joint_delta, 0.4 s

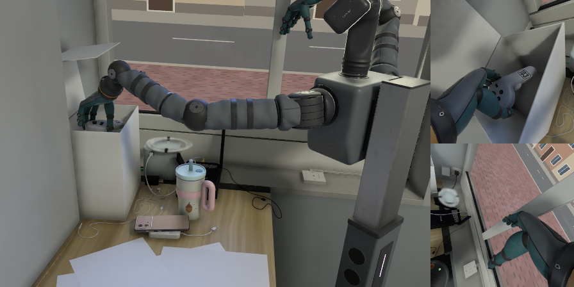R joints 154 36 -95 93 113 -99 58, 360 -107 556, 0 0 -100, 100 0 0, 96, tips 15 -12 123, 21 106 124, 4 106 125, -13 107 122, -28 104 102. L joints 77 55 -41 44 56 -72 -8, 559 521 276, 0 7 -100, -97 -23 -2, 72, tips 15 -6 125, 21 -95 125, 4 -91 125, -12 -86 121, -28 -89 109. Torso joints 728. Camera -508 961 712, 70 -59 -39, -63 -77 4

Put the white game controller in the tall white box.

R500500500500500500500500 L465450477391469547455485t502460493i499526500m500514499r500504500l500499500
